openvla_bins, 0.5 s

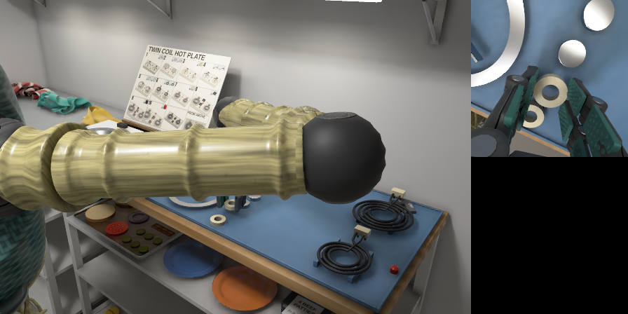R -10 110 1060, 0 91 41, 91 17 -38, 37. Base. Camera 1444, 0 -91 -41

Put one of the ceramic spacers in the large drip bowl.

74 76 155 128 128 128 62 128 128 128
